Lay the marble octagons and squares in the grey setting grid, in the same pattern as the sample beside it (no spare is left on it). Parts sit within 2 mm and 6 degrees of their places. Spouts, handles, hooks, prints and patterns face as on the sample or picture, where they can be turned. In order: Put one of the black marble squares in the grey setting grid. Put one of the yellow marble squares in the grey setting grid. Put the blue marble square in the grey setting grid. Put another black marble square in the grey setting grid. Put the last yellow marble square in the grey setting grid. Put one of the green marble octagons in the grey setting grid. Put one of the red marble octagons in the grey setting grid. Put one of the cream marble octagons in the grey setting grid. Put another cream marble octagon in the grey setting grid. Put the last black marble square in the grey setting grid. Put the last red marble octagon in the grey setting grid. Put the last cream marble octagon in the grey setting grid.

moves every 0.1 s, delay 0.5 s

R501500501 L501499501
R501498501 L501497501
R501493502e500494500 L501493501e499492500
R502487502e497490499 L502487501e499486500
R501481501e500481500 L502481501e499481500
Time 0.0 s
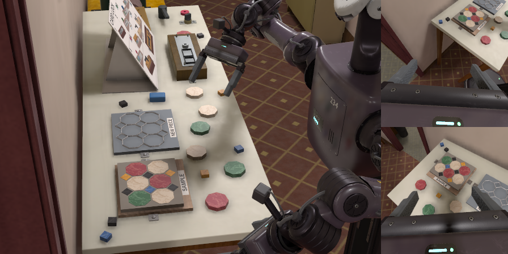C535 R513704591455570444423501564110e559699687 L523706448448568552570499572110e631674438

R501476501e506472503 L501476501e499477501
R501476501e507471503 L501476501e499476501
R501478501e504476502 L502478501e499478500
R501478501e501478500 L501477501e499478500
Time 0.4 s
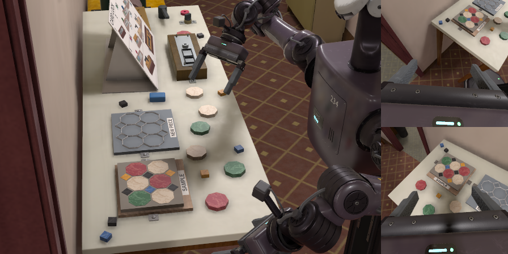C535 R513701591455570444423501564110e559696687 L523702448448568552570499572110e631671439

R501479500e500479500 L500478500e499478500
R501480501e500480500 L501479500e499478500
R501480501e499481500 L501480501e500479500
R501480501e499481500 L502480501e499480500
